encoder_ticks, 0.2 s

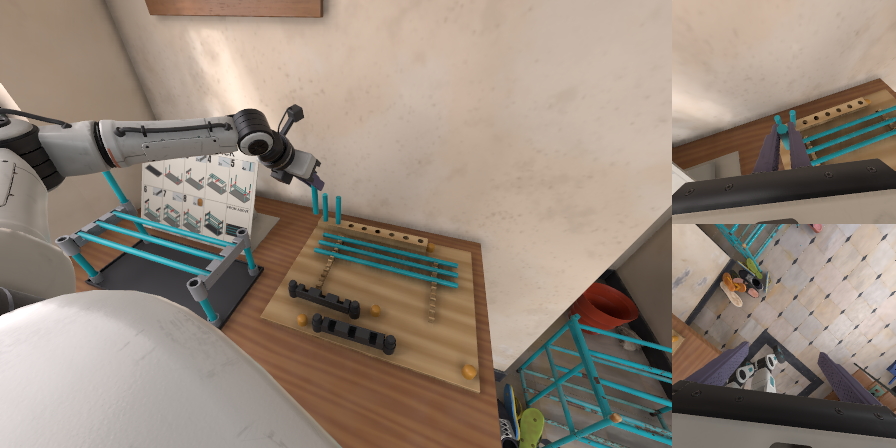R joints 30 107 -17 123 -70 93 -118, 300 -420 266, 0 0 -100, -57 -82 0, 128. L joints 112 83 -116 106 64 -50 42, 559 480 212, 66 10 -74, 15 -99 0, 15. Torso joints 395. Base. Head 40 40. Camera 135 55 574, 59 49 -64, 64 -77 0
2386,3265,1851,3450,1250,3103,702,128,3319,2997,724,3254,2782,1481,2521,15,395,0,0,2048,2503,2502

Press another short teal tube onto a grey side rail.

2387,3265,1851,3451,1249,3103,702,128,3338,3118,758,3318,2807,1436,2432,0,395,0,0,2048,2502,2502
